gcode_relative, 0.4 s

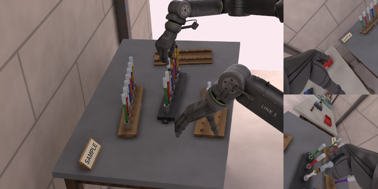R 553 -119 1002, 3 3 -100, 44 90 5, 5, tips 12 29 103, 19 49 105, 5 43 104, -9 36 47, -18 35 43. L 364 437 1117, 0 0 -100, -100 0 0, 81, tips 13 10 103, 18 -89 104, 3 -90 105, -11 -90 102, -24 -88 86. Base. Camera 217 1435 1929, 23 -80 -56, -97 -22 -9

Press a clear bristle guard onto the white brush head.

T1 G91 G1 X-0.2 Y-1.3 Z-24.5 A0.0 B0.1 C0.0 S0.0
